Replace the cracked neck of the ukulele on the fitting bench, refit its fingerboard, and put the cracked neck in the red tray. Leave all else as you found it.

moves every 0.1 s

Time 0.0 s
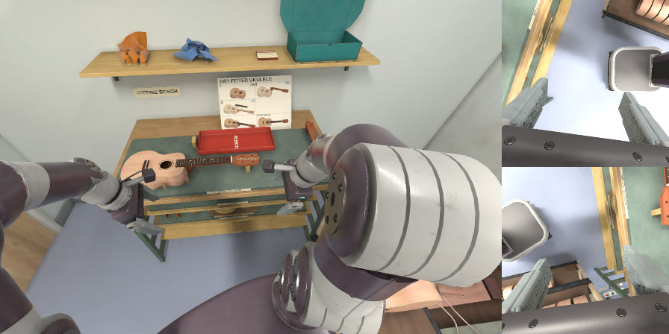C547 R526626341471593522491474596094e532532271 L439632329530593520530511405094e439537265

R500499499 L500499499
B503500499
B509501495
B518502490
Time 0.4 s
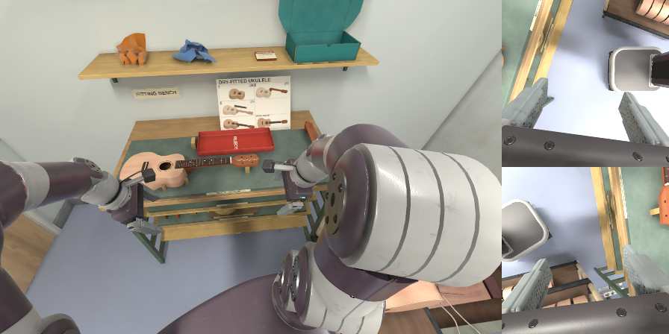C547 R526626341471593523491474596094e532532272 L439632330530593520530511405094e439537265

B528502486
B536503482
B544504477
B551504474
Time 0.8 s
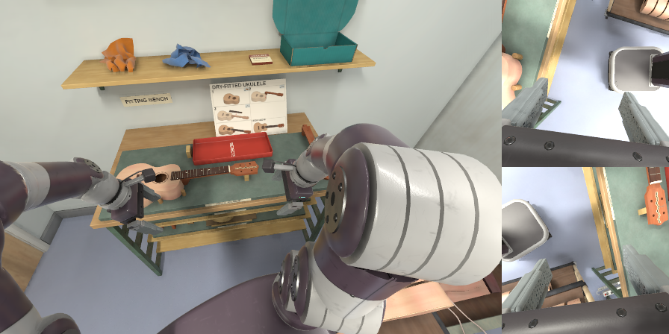C547 R526626341471593522491474596094e533532270 L439632330530593520530511405094e441537263

B557504471
B560504469
B565504467
B566505466
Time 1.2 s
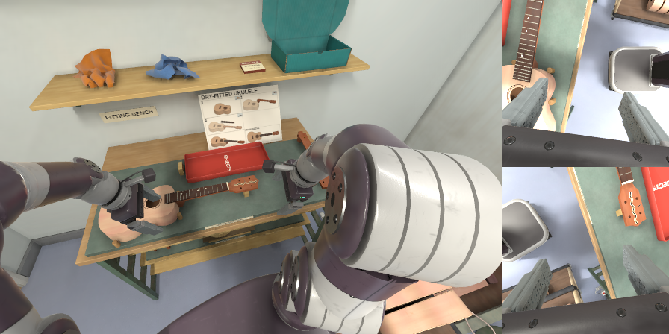C547 R526626341471593522491474596094e534532269 L439632329530593520530511405094e441537262

B567505465
B566504466
B566504466
B562505468
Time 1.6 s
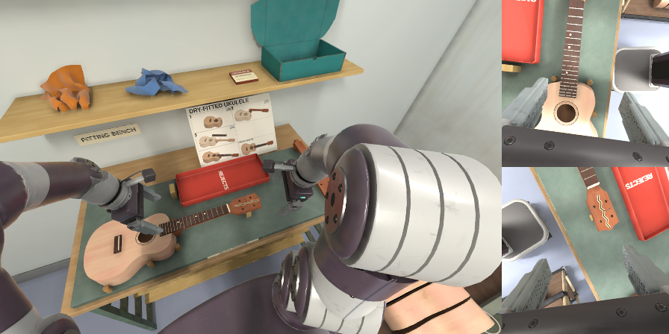C547 R526626340471593522491474596094e534532269 L439632329530593520530511405094e441537261

B556505471
B551504474
B544503477
B537503481
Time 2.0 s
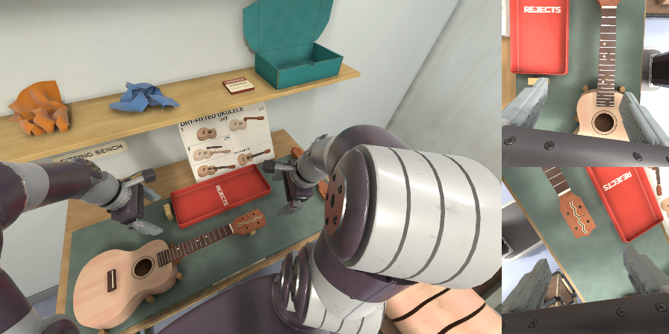C547 R527626340471593522491474596094e534532269 L440632329530593520530511405094e441537262

B528502486
B519502490
B511501494
hold
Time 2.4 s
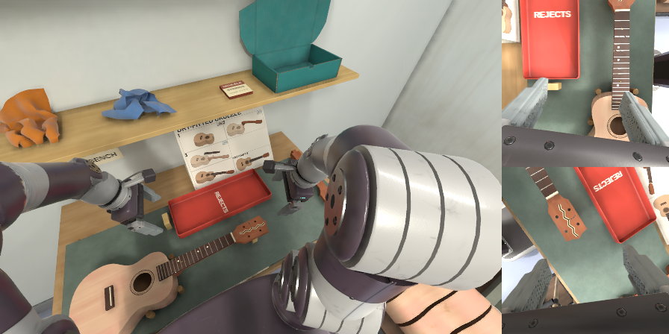C547 R527626340471593522491474596094e533532270 L440632329530593520530511405094e440537264

hold
hold
hold
hold
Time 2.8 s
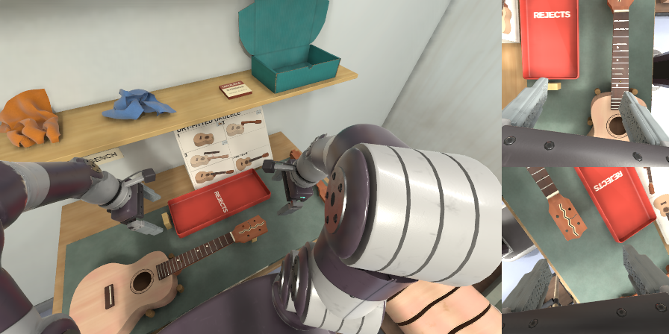C547 R526626341471593522491474596094e532532272 L439632329530593520530511405094e439537265

hold
hold
hold
L508507496500499497464
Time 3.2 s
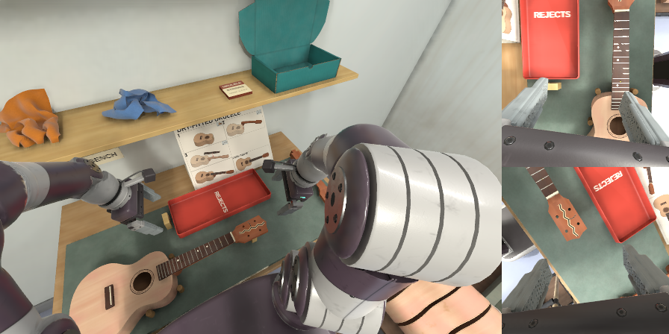C547 R526626341471593522491474596094e532532271 L440633329531593520530511405094e439537265

L517516494501498494500
L525523492501497491500
L530527490501496488500
L533529488501495488500
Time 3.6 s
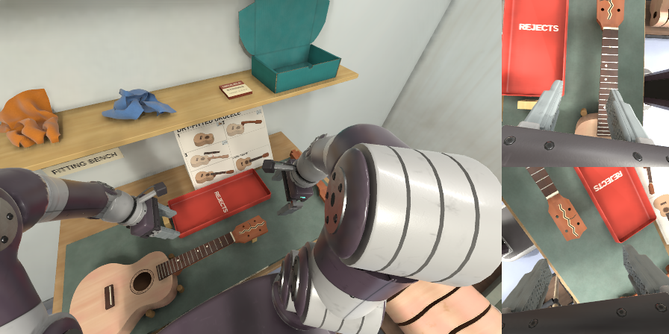C547 R526626341471593522491474596094e532532271 L451644326543587523536506407058e439540269

L533528488501495488500
L533528488502495487500
L530528488502495488500
L522525491501497492500
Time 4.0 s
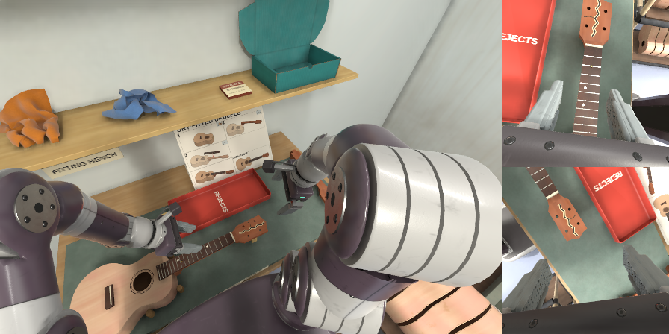C547 R526626341471593522491474596094e532532271 L465656321555579528544501410058e439546278

L513519494501498495500
L506510497
hold
hold
hold
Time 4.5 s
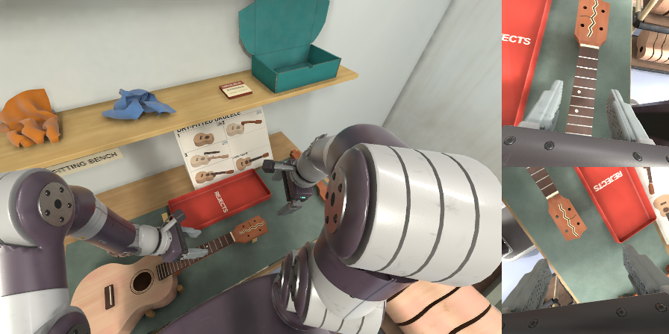C547 R526626340471593522491474596094e532532271 L467660320557577529545500411058e438551282

hold
hold
L500499499
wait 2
L498510497500499499500
L496521495
L495522496500499500500
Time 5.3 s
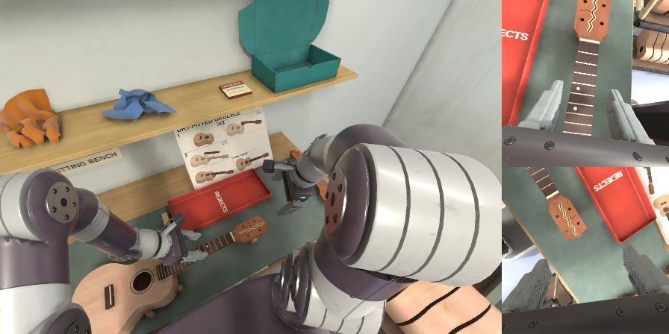C547 R526626341471593522491474596094e532532272 L466665319558576529546500411058e437554285

L497518497500499500500
L499514498
L500509498
L500504499
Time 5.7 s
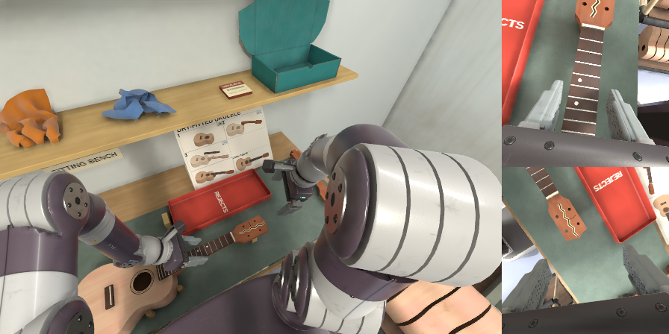C547 R526626340471593522491474596094e532532271 L466672319558576530546500411058e435560289

hold
hold
hold
R500499499500500500464 L500499499500499500460
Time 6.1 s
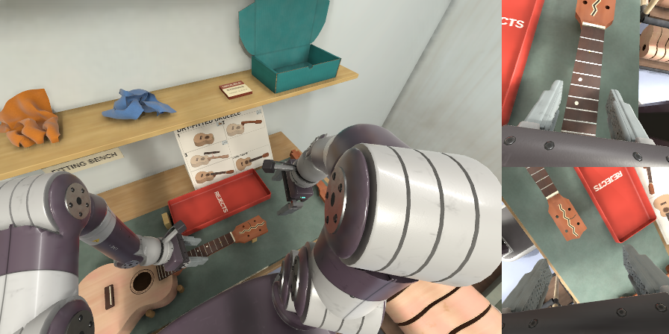C547 R526626340471593522491474596094e532532271 L466672319557576530546500411055e435560289

L500499499500499500460
L500499499500500500460
hold
L500497499
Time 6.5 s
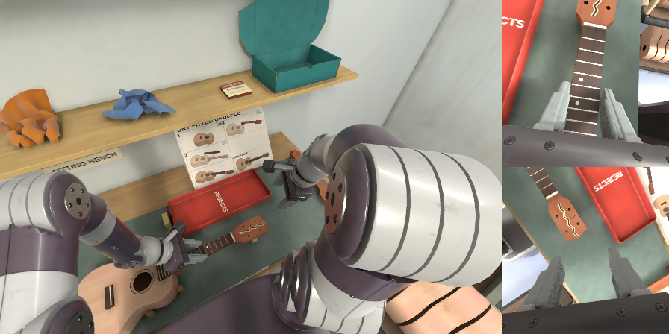C547 R526626340471593522491474596058e532532271 L466672319557576530547500412040e435560289

L500494499
R496504503499498501500 L499485499
R489511509496496503500 L499473499
R479518511494493505500 L492469498500499500500
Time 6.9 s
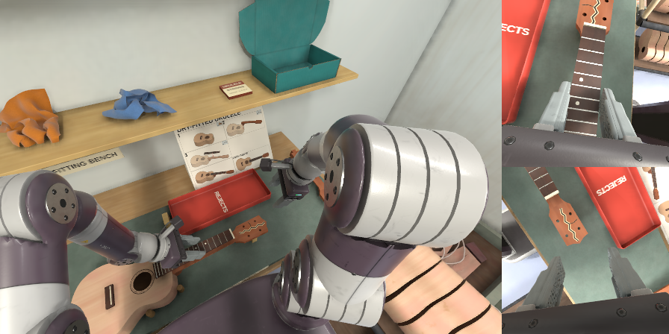C547 R523629343468593517487478597058e533532278 L465663318557576531547500412040e436554284

R468525507493490507500 L478473496500496500500
R461528499493489508500 L465482493500494500500
R458528490493489508500 L456492491500492500500
R459526483494490508500 L453498490500491500500
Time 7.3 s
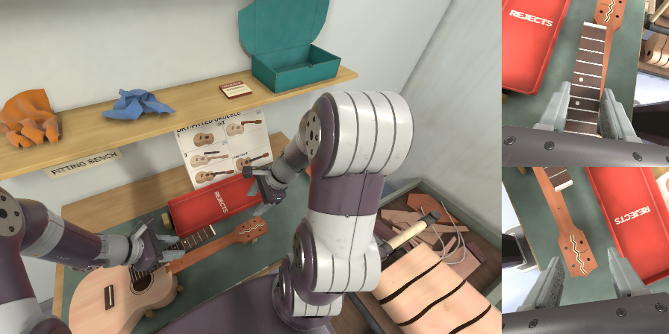C547 R506642342457590499473488595058e533535297 L449657315554576537556500417040e430548274

R460525480494491508500 L452499490499490500500
R461524477493491508500 L452499490499490500500
R462524476492491507500 L452499490500491501500
R463525476492492507500 L452499490500491501500
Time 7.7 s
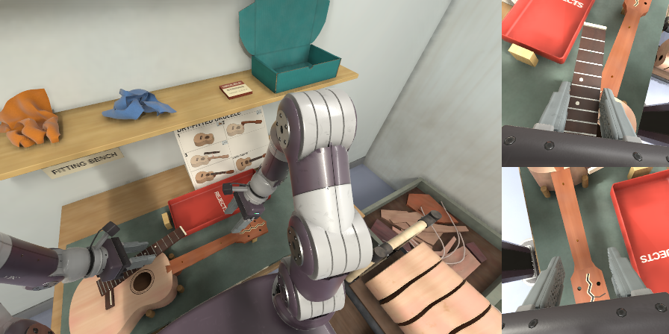C547 R488654332449584482461495592058e527542310 L427656311548576544567500426040e419548268

R464526476493493508500 L452499490499490500500
R471525479494494507500 L456499490499491500500
R480521485496496505500 L464499492500493501500
R489514491498498503500 L476500494500495501500
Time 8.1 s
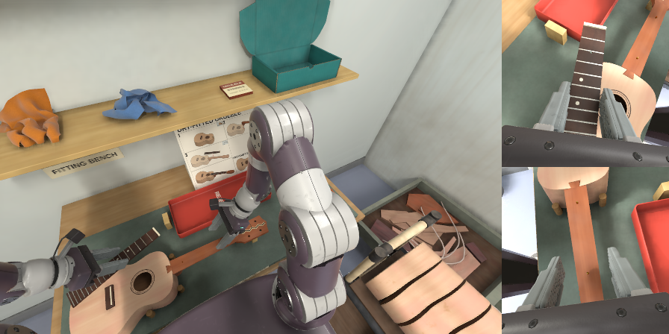C547 R477665324445578471453500588058e518552321 L410656308543576549576500435040e411550263

R497506496 L490500497
hold
hold
hold
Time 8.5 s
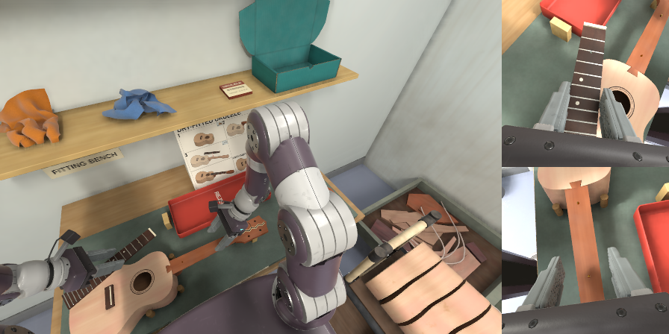C547 R476666324444578471453500588058e517554322 L409656307542576549576500435040e409550262

hold
hold
hold
R501498499
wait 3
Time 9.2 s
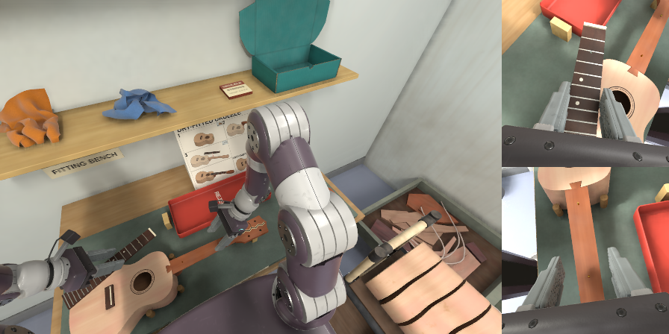C547 R476665324444578471453500588058e517554322 L409656307542576549576500435040e409550262

R501512499
R501523498
R501524498
R502521499500500500500
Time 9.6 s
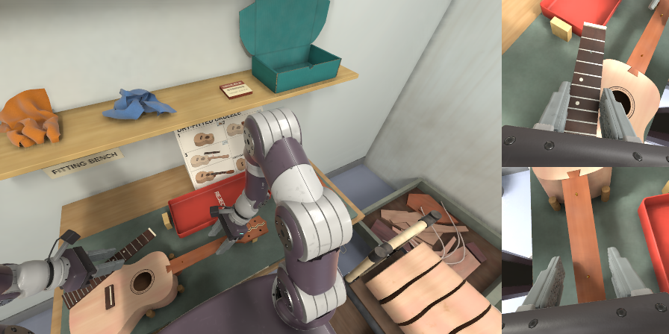C547 R476673323444578471453500588058e515560327 L409656307542576549576500436040e409550262

R502515499
R501510499
hold
hold
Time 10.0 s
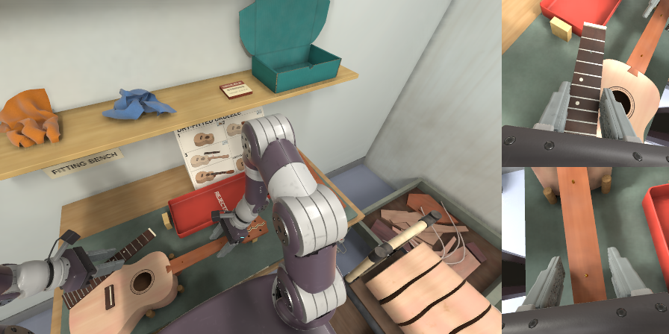C547 R477678323444578470453500588058e514565329 L409656307542576549576500436040e409550262

hold
R501500499
R501500499500500500460
R501499500500500500460
R501499500500500500460
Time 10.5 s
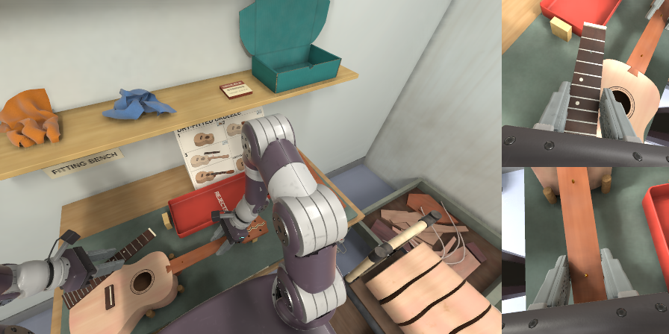C547 R477678323445578470453500588039e514565329 L409656307542576549576500435040e409550262

R501500499500500500490
R501500499500500500490
R501496499500500500490
R501491499
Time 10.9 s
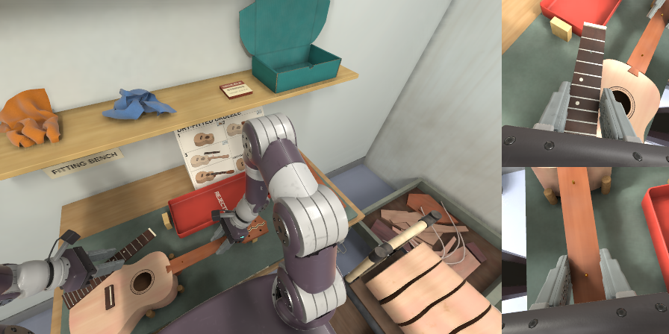C547 R477677323444578470453500588038e514564329 L409656307542576549576500435040e409550262

R500484499
R500478499
R501475499
R503474499
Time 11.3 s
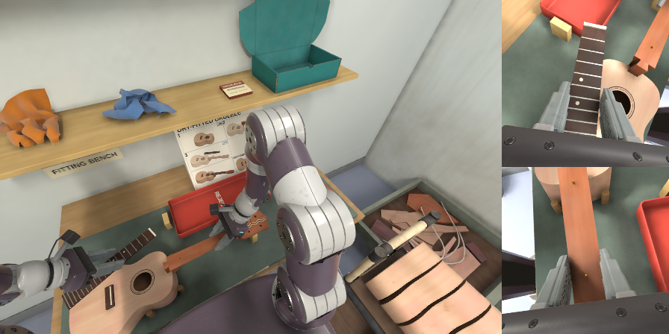C547 R477667324445578471453500588038e516556324 L409656307542576549576500435040e409550262

R512481499499500502500
R523490500498499503500
R534502500498499503500
R542512499498499502500
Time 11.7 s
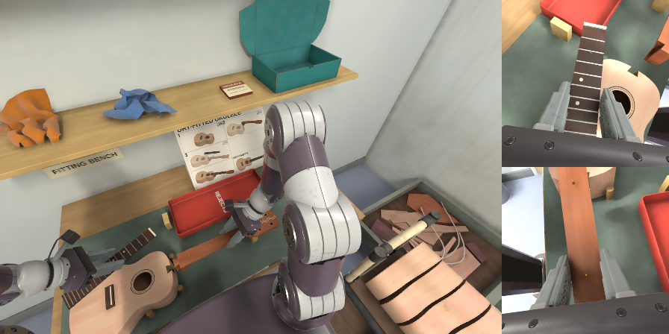C547 R488665324442575469453500588038e524554324 L409656307542576549576500435040e409550262

R545514497498500502500
R545512495498500503500
R546510492498500503500
R544510491498500503500
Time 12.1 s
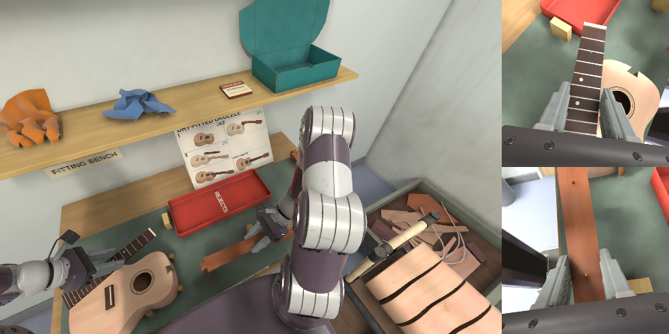C547 R508670321437570467453500588038e541560330 L409656307542576549576500435040e409550262

R534519492499500503500
R521528495499500501500
R510528497499500500500
R503523499
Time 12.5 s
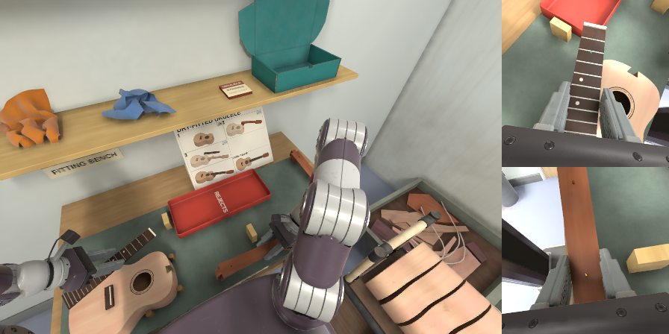C547 R516681319435568465453500588038e553571335 L408656307542576549576500436040e409550262

R500517499
R501512499
R501506499
hold
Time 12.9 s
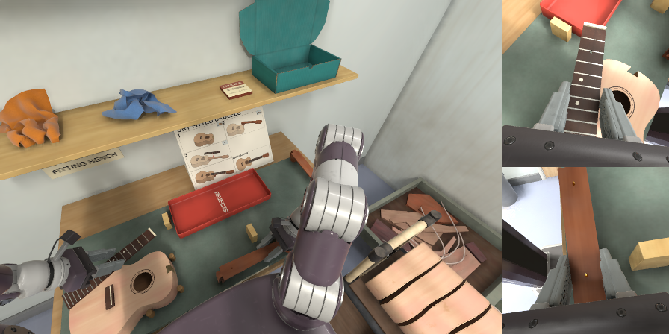C547 R516685320435567465453500588038e554577338 L409656308542576549576500436040e409550262

hold
R501502499500500498520
R501499499
R500490499
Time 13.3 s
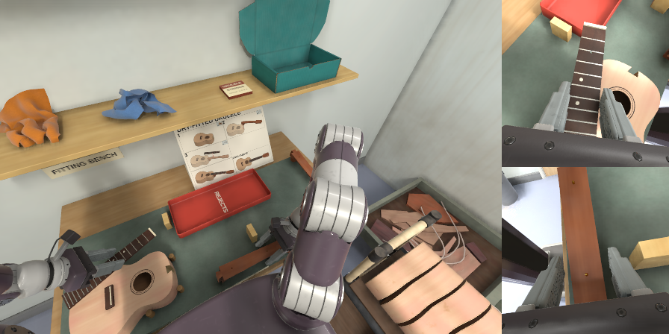C547 R516684319436568465453501588058e553576338 L408656307542576549576500435040e409550262

R501479500501501499500
R503475505501505499500
R506477512501509498500
R511485520500514497500 L500499499
